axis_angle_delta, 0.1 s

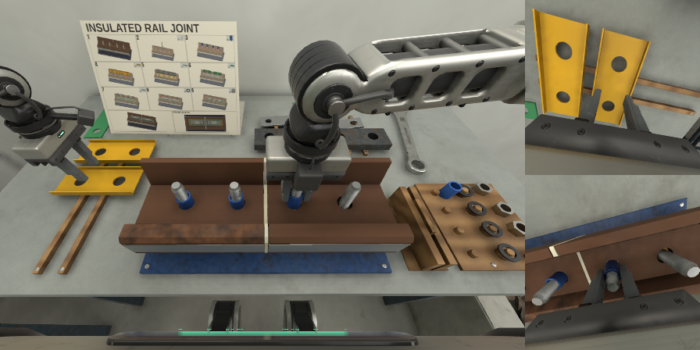R 310 -61 129, 0 0 -100, 0 -100 0, 27. L 421 424 68, 0 1 -100, -100 0 0, 40. Base. Head 0 53. Camera 114 0 443, 61 0 -80, 0 -100 0

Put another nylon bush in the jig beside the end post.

right position: 0.0 0.0 -0.4; gripper: 1.7
left position: 0.0 0.0 0.0
base: 0.0 0.0 0.0
